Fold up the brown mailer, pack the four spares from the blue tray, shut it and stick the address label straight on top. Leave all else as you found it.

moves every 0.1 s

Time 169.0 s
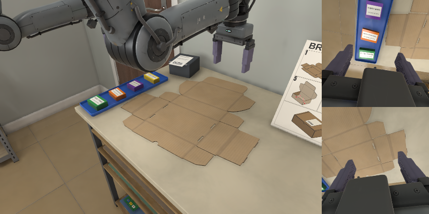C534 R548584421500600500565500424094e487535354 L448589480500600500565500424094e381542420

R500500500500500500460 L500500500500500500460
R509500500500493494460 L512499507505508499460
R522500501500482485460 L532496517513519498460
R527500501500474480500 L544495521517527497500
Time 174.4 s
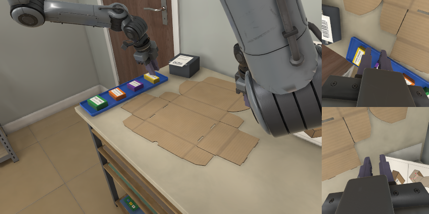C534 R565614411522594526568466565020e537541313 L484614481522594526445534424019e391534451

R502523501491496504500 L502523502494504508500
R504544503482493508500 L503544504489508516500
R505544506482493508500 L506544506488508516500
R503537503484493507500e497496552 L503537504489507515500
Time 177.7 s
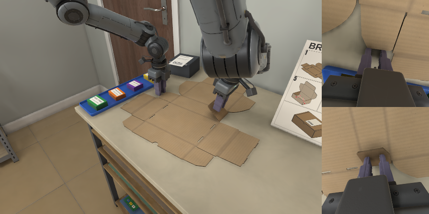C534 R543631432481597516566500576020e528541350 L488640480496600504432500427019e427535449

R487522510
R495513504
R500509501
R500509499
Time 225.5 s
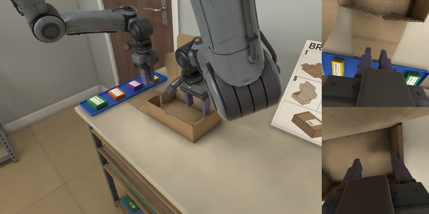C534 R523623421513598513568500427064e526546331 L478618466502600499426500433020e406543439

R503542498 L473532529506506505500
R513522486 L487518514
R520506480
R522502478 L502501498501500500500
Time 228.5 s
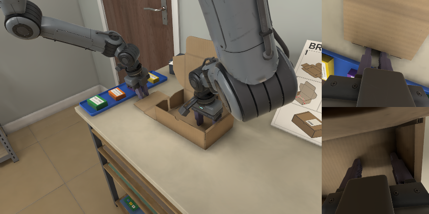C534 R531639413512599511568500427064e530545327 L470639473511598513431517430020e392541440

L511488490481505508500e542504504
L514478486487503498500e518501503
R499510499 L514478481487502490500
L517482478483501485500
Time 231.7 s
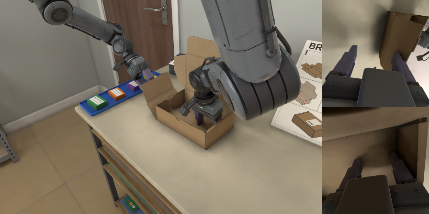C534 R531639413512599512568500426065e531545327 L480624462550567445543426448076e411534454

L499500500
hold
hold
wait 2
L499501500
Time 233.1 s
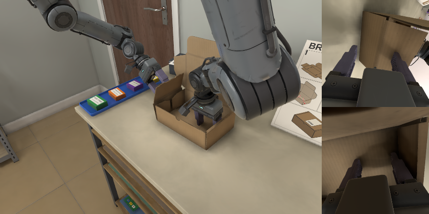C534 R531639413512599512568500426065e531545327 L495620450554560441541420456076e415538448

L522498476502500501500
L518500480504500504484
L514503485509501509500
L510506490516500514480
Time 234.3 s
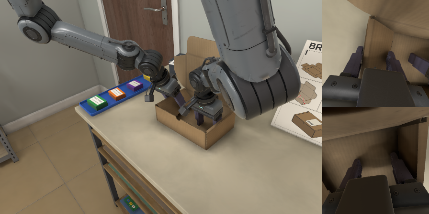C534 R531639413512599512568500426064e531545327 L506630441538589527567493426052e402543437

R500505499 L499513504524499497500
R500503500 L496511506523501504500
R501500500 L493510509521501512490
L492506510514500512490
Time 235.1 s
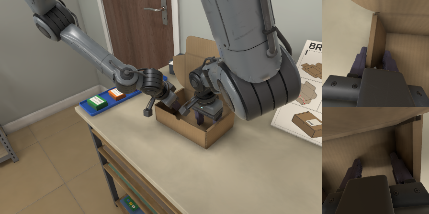C534 R532639413513598512568501426064e531545327 L502633445531578554566524428037e414543438

L499502503502500502490
L499502503502500502490
hold
L498503502502500502490
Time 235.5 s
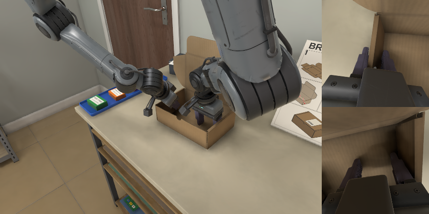C534 R532639413513598512568501426064e531545327 L502633446531578554566524428030e414543438

L499503501502500502490
L499503501501500502490
L499502501501500502492
hold
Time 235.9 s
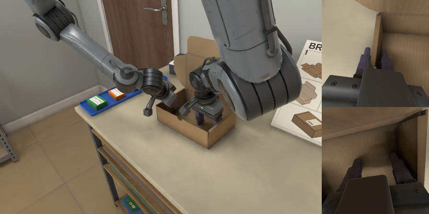C534 R532639413513598512568501426064e531545327 L502633446531578554566524428022e414543438

hold
L499502501502500502504
hold
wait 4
L500507501499498500500
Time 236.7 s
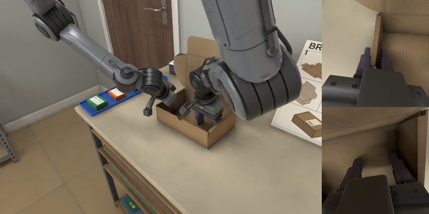C534 R532639413512598512568501426064e531545327 L502633446531579553566522428022e414543439

L501512500497497497500
L500515500498498498500
L499515499499500500504
L499515499500500500500
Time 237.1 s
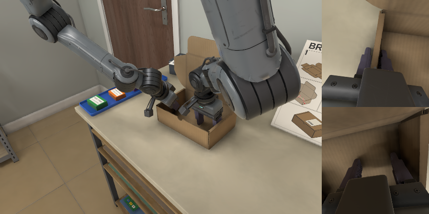C534 R531639413512598512568501426064e531544327 L502635446533580550569516429021e411543437

L500515499501500499500
L500514500
L500514500502501499510
L501514500502501499504
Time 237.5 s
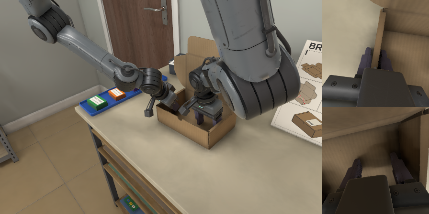C534 R531639414513598512568501426064e531544327 L502636445533582548569513429019e411544436

hold
hold
hold
hold
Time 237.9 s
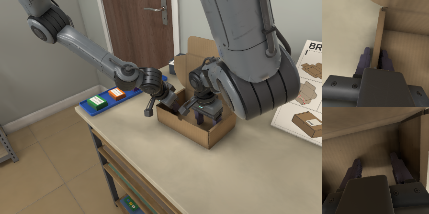C534 R531639414513598512568501426064e531545327 L502636445532582547569513429024e411544436

hold
L501514501
L501515501504500497500
L501516501
L500517502
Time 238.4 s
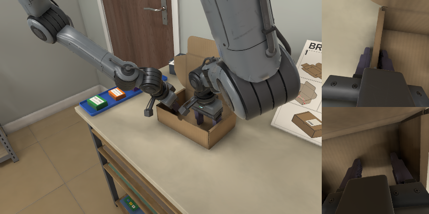C534 R531639414513598512568501426064e531545327 L502636445533582546568513428024e410544436

L500518502
hold
hold
L501510502503499495532
L501503502501499493500
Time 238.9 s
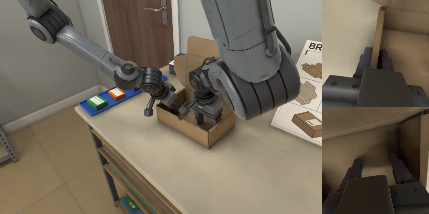C534 R531639413513598512568501426064e531545327 L502636445533583545568511428024e410544436

L501497502501499493500e496498506
L500490501500499494500
L497477496496500498500
L492465491492500503500
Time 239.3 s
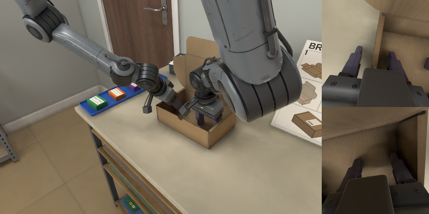C534 R532639413512598512568501426064e531545327 L502631444537583541569504428056e404543440

L490460489490500505500
L490462489490500505500
L494477494494500504500
L498493499
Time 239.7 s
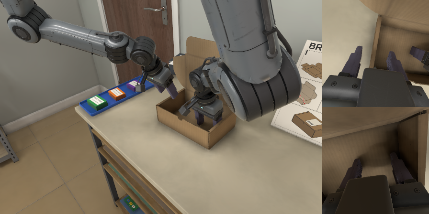C534 R531639413512598512568501426064e531545327 L498616440531590530569500428056e395543438

hold
hold
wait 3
L501501500
hold
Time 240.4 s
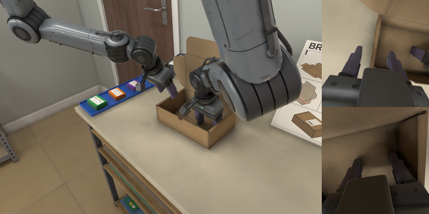C534 R532639413513598512568501426064e531545327 L498616440530590530569501428056e395543437

hold
hold
R501478501499499500500 L482497509498512506516e484498496
R501456501500498500476 L465493518497525513500
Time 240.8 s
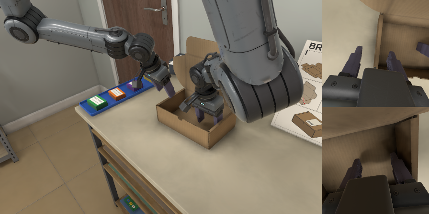C534 R532632413512598512568500427064e531545326 L493615442528593525560503420056e392542437

R502448501502495500500 L452492523498530516500
R504449497503490500500 L449494521498531516500
R508455494505483499500e500499481 L444498517498530515500
R508466492509474499500e518491475 L439501513498528512500e477495493
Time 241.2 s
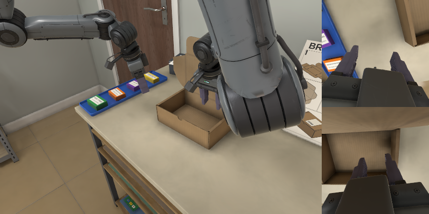C534 R534611412510597522582505442040e529545318 L471613451516598513517510402072e382542430

R507474489511468499500 L435506508498525509500e465485503
R507480486512466499500 L435510502498522507500
R506482487512466499500 L435511501499520505500
R505482488512466499500 L436511500499519504500
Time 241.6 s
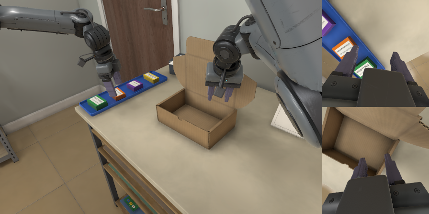C534 R536604407498592538598508485040e542537303 L446616453510599507487509401072e364532434

R505482488512466500500 L436511500498519504500
R506483487512466500500 L437511500498519504500
R506482487513466500500 L437511500499519504500
R504482485513466500500 L436511499499519504500
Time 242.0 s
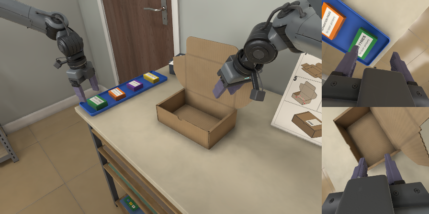C534 R538595400473583549590504543040e552526294 L415621453505600503455505411072e347514440

R504483484512466499500 L436511500498519504500
R505483484512466499500 L437511501498519504500
R504486489510474500500 L452508501499515503500
R502493494505488500500 L477503499
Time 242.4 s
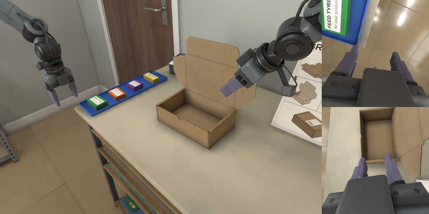C534 R540588395454576546564493576040e560518292 L391625454500600500435500424072e341499445

hold
L501500500
hold
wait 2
R500500501
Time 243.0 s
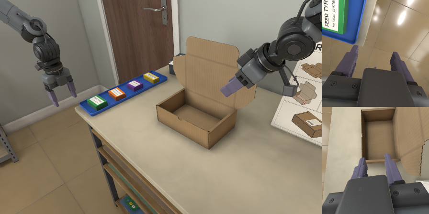C534 R540588394454576545564493577040e560518292 L391625454500600500435500424072e341498445

hold
R500500501
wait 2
B501499499
B508495492
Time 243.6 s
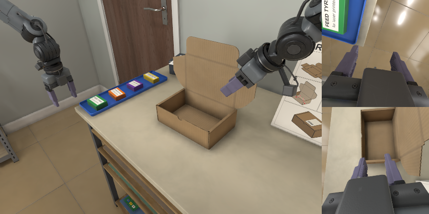C534 R540588395454576546564493576040e560518293 L391625454500600500435500424072e341498445

B521487480
B531480469
B534478467
B527482474
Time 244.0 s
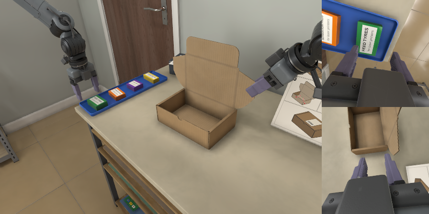C534 R559588391458576550571493570040e568518288 L416625463501600500429500430072e361498457

B514491486
L495500499
hold
hold
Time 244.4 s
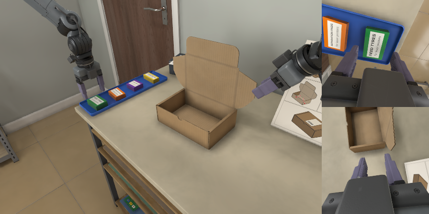C534 R560588390459576550572493569040e570518286 L419625464500600500428500431072e368498461

hold
hold
hold
hold
hold
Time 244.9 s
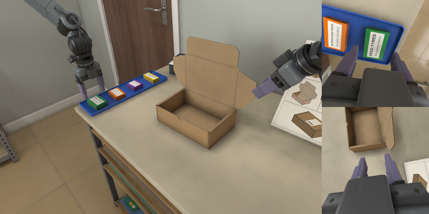C534 R561588390459576550572493569040e570518286 L419625464500600500428500431072e368498460

L501516500
L501530499500501500500
L502530498
L501521500
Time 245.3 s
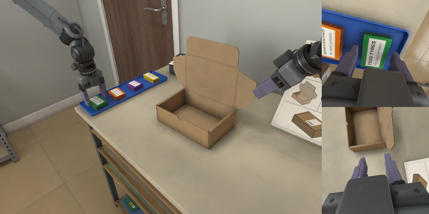C534 R561588389459576550572493569040e570518286 L420635463500600500427500432072e370507456

L500511501
hold
hold
L499499500500500500496
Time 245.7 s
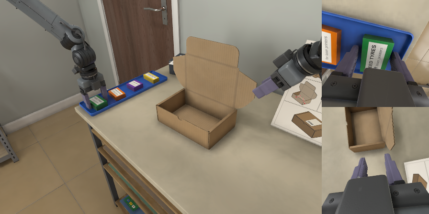C534 R561588390459576550572493569040e570518286 L420638464500600500427500432072e370509455

hold
L500500500
hold
hold
hold
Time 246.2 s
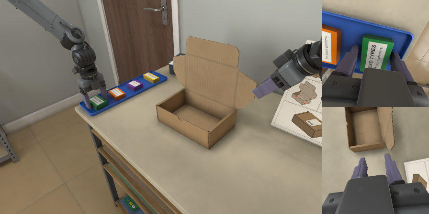C534 R561588390459576550572493569040e570518286 L420638464500600500427500432071e370509455

L500500500500500500496
hold
L500500500500500500496
hold
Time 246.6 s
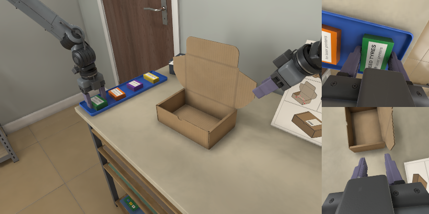C534 R561588390459576550572493569040e570518286 L419638464500600500427500432059e370509455

L500500500500500500496
hold
L500500500500500500496
hold
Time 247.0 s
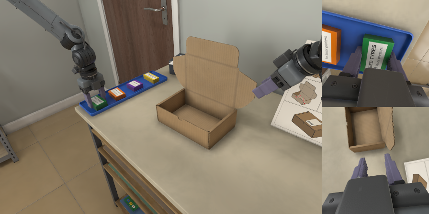C534 R561588390459576550572493569040e570518286 L419638463500600500427500432054e370509455

L500497500
L500485501500500500496
L500472501
L499465501
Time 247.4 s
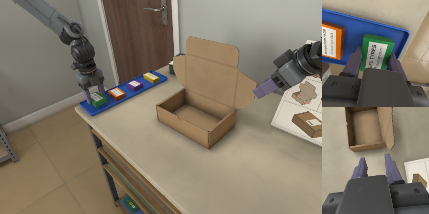C534 R561588389459576550572493569040e570518286 L420631464500600500427500432054e369504457

L500467499
L500480499500500500506
hold
hold
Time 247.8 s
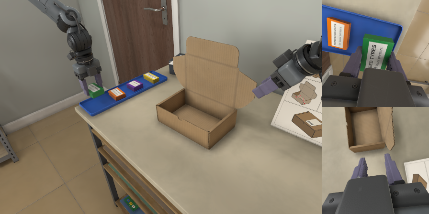C534 R561588390459576550572493569040e570518286 L419622464500600500427500432054e368495462

hold
L526496493
L552492486500499500500
L565491482
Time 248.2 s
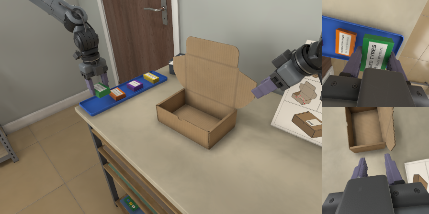C534 R561588390459576550572493569040e570518286 L430620460500600500427500431054e370503460

L563491482
L561490483
L561491483
L562491482500499500500
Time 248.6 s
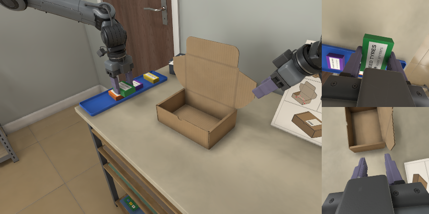C534 R561588390459576550572493569040e570518286 L457616452500600500428500431054e384524455

L561492480e559539495
L560493476e564526508
L558495473e567514518
L555497469e568506518
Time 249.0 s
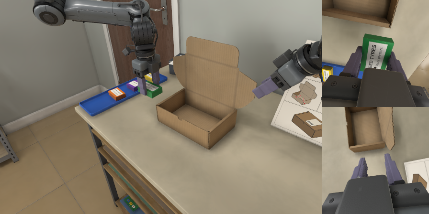C534 R561588389459576550572493569040e570518286 L480614443500600500428501431054e412536457

L553499465e569501513
L552499463e570497509
L552499462e572492505
L552499462e572487499
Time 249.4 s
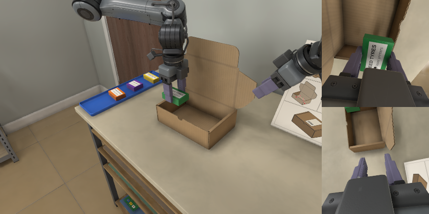C534 R561588390459576550572493569040e570518286 L506613425500600500428500431054e443535460

L550502463e570482493
L542516469e555487486
L531531478e534498479
L515545488e512509476
